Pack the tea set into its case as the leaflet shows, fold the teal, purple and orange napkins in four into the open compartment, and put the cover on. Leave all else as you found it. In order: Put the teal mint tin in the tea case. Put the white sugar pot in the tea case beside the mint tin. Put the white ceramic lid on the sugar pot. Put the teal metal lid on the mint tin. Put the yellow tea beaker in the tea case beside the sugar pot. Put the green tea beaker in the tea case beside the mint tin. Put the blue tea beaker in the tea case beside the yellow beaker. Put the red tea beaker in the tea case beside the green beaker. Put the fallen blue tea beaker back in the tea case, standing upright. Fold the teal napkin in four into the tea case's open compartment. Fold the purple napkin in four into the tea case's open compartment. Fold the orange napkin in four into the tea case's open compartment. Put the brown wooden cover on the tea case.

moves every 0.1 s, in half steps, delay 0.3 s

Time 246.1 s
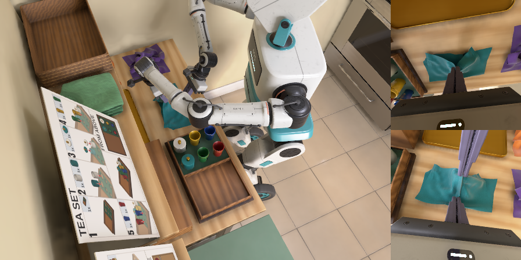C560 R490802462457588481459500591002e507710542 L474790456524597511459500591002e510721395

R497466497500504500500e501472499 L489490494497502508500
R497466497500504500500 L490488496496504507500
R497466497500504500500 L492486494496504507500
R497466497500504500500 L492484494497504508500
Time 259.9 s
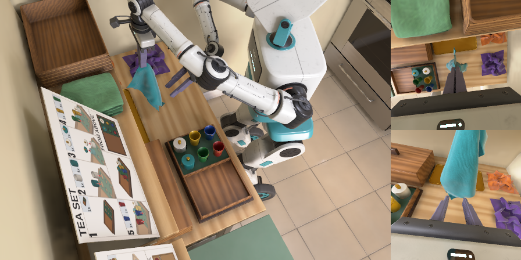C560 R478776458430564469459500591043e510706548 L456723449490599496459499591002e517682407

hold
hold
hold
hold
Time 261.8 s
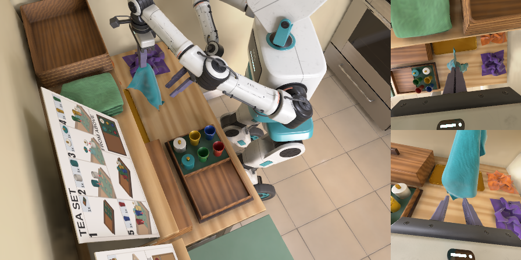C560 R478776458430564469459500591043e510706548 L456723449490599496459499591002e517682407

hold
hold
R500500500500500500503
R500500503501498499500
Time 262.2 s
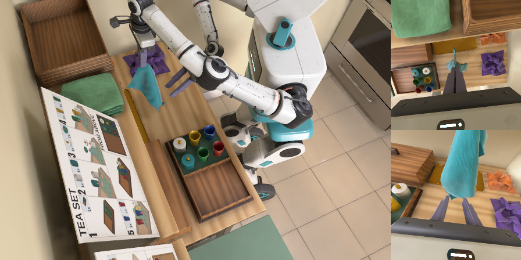C560 R478776458430564469459500591043e510706548 L456723449490599496459499591002e517682407

R497498506503496497500 L499498499
R496494513504492493500
R496492518507490487500
R496488524511486483500
R494486528513482479503
R493484532514480478500e537440529 L501502501
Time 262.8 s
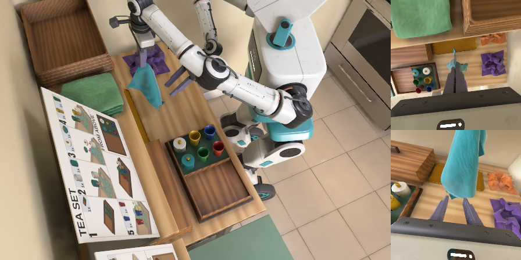C560 R478776460432566468457499590046e512703550 L456722448490599496459499591002e517682407

R493484532514480478500
R490484530513478479500
R488488528511476483503
R486490525510472487500
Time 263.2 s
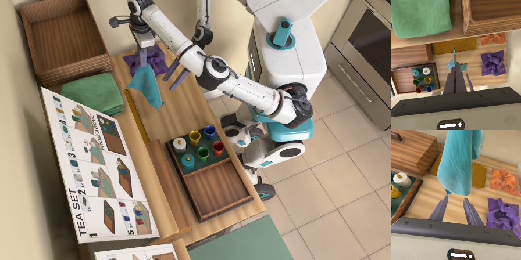C560 R477773465445577467447498585049e519693558 L456722449490599496459499591002e517682407

R484492521509470492500
R481492518507468496500
R481494518507466496503
R480494520507466496500
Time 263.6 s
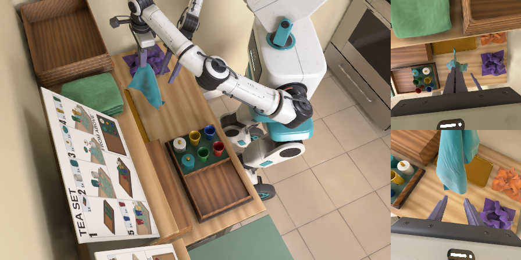C560 R474770472463587466431499572052e524687561 L456723449490599496459499591002e517682407

R480496520506468497500
R480496520506468497500
R480494520506466497500e490510493
R480494517504466499500e487506487
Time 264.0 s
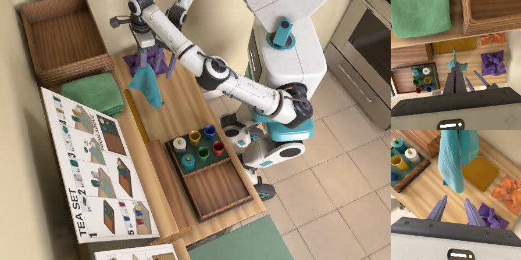C560 R469768476476590463416499554055e525690563 L456723449490599496459499591002e517682407

R480496514503466497503
R482500510499468499500
R483502503494470500504
R484504498489470500500
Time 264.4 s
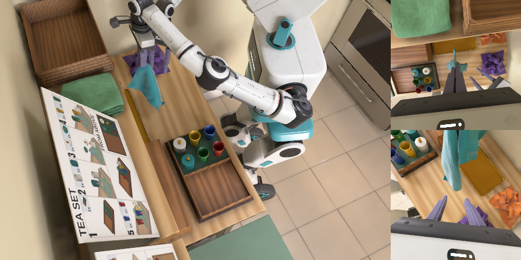C560 R465767480487591461405500531055e523692562 L456723449490599496459499591002e517682407

R483504494486470500506
R485506493484470498500
R486506489484472498500
R486508489483472500500
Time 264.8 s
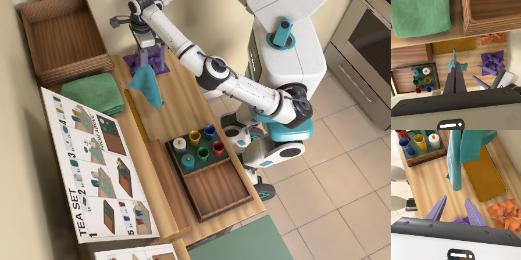C560 R461767481498590456400502508059e519698560 L456723449490599496459499591002e517682407

R486508491483472500500
R486506494484472498500
R487506493484472498500
R490506493486476500500
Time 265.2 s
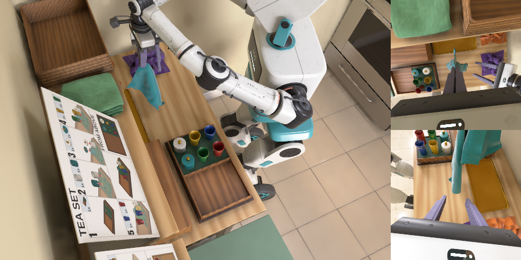C560 R458768479510584446401503486061e515705555 L456723449490599496459499591002e517682407

R492504494489482500500
R493502496493488499500 L500500500
R496502499496492499500
hold
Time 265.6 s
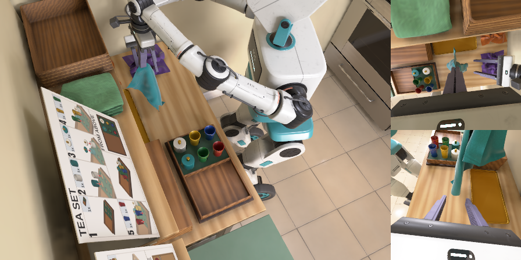C560 R455769478523577440406501466061e509712546 L456723449490599496459499591002e517682407

R500500500
hold
hold
R500502497
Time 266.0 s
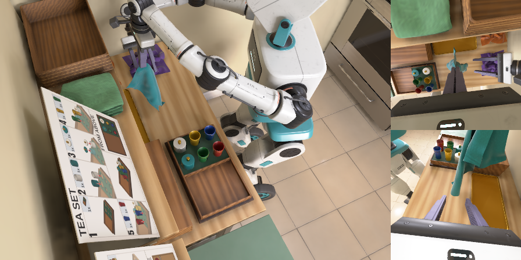C560 R454770477528574438409500459061e507714541 L456723449490599496459499591002e517682407

R501502496e499492499 Le500500500
R504506490500498500500
R506508486501496501500
R507512482
R507512479500498500500
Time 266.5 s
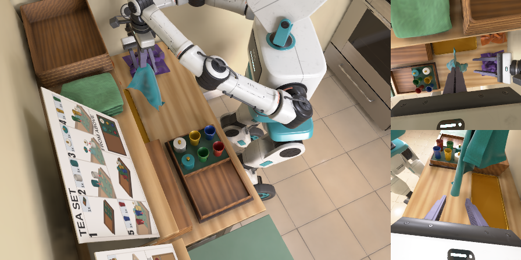C560 R454770477527574438409500460061e507713541 L456723449490599496459499591002e517682407

R510512479500496500500
R510512479
R509512477500496500500
R507512479500496500500
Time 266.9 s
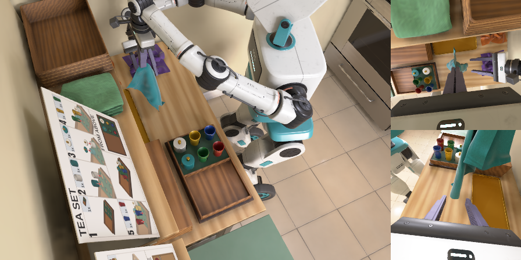C560 R456772473528574439409500458061e507714540 L456723449490599496459499591002e517682407

R507510482
R507510485500498500500
R504506487
R503504492500498500500
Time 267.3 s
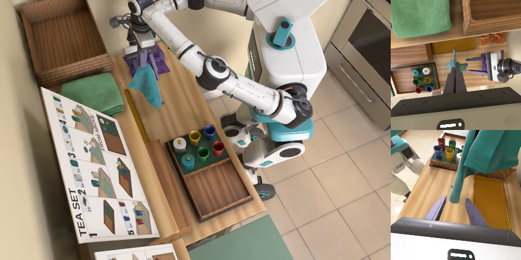C560 R458775468530574440411500455061e506715538 L456723449490599496459499591002e517682407

hold
hold
hold
R499500501500500500487
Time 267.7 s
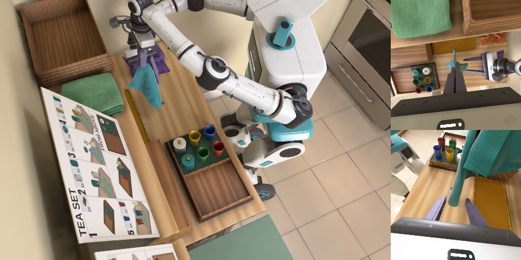C560 R459776465531574441411500453061e506716537 L456723449490599496459499591002e517682407

hold
hold
hold
hold
hold
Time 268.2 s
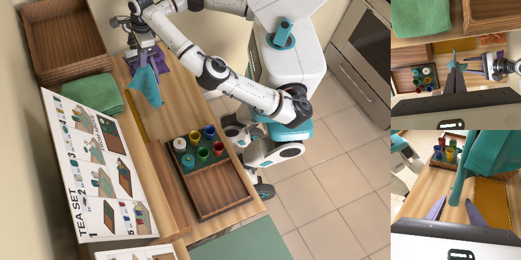C560 R459776466531574441412500453061e506716536 L456723449490599496459499591002e517682407

R500500500500500500488
hold
hold
hold
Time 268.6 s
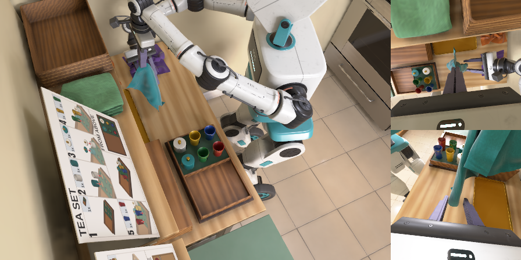C560 R459776465531574441412500453048e506716536 L456723449490599496459499591002e517682407

R500500500500500500488
hold
hold
hold
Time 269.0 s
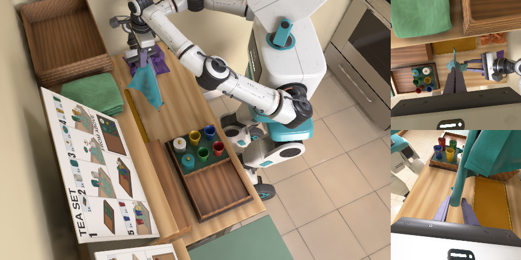C560 R459776465531574441412500453036e506716536 L456723449490599496459499591002e517682407

R500500500500500500490
R500500500500500500490
R500500500500500500497
hold
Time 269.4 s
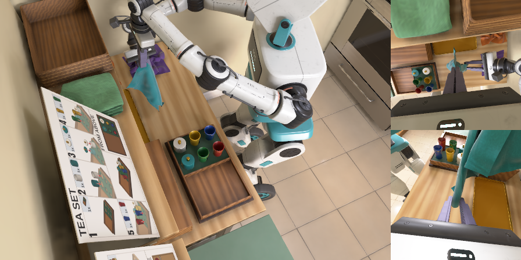C560 R459776465531574441412500453024e506716536 L456723449490599496459499591002e517682407

hold
R500500500500500500496
hold
hold
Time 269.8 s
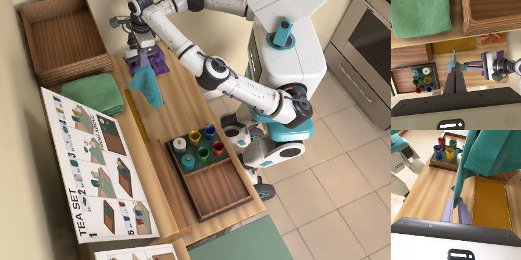C560 R459776465531574441412500453012e506716536 L456723449490599496459499591002e517682407

R500500500500500500494
R500500500500500500494
R500500500500500500495
R500500500500500500495
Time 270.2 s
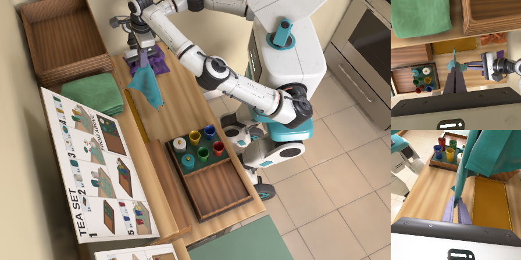C560 R459776465531574441412500453010e506716536 L456723449490599496459499591002e517682407

R500500500500500500495
hold
hold
hold
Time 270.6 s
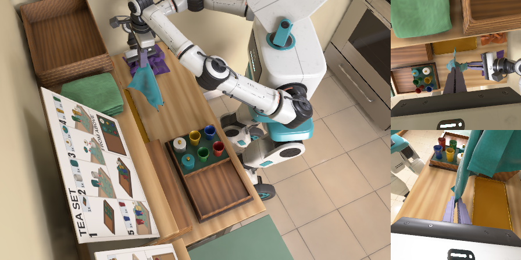C560 R459776465531574441412500453009e506716536 L456723449490599496459499591002e517682407

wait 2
R501498501501500501500 L503500500500498500500
R504498504503502503500 L507502499500494500500
R504494510506502503500 L513502496500488500500
R508492514508502503500 L517504495500484497500
R511490520511502506500 L524506493500478497500
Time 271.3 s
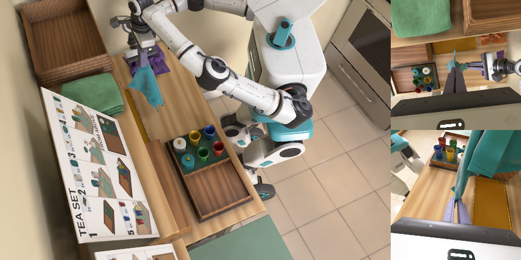C560 R459776466531575441412500453009e506716537 L457723449490599496458499591002e517682407

R512486524514502509500e512462530 L528506492501472499500
R512484527515502507500 L533506490501470499500e500492463
R515484527515502507500 L534506489500470497500e505482468
R517486526515502507500 L533508490500468497500e507480468
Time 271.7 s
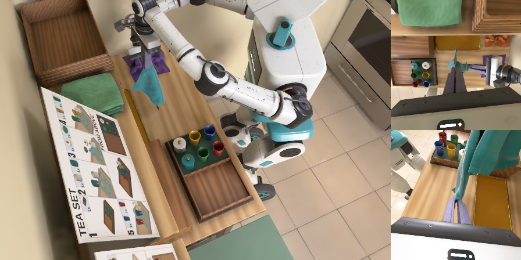C560 R461775469527580446411499455009e507713542 L461724447492600495446500584002e516682402

R515488527515502507500 L534512492501468499500e507482468
R515488524517502506500 L535516490503468497500e506490466
R518488521517502506500 L535520493503470497500
R518488521515502507500 L535522493503470497500
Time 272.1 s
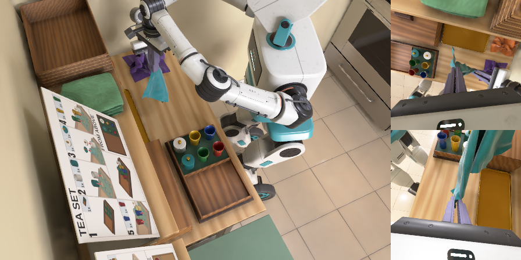C560 R464771475521587456410499457009e511704548 L468726445494600493427500569002e517679394

R518488521515502507500 L535522493503468497500
R520490520515502507500 L537524492501468499500
R520490520515502507500 L537524492501468499500
R520488520515500507500 L537524495503468497500
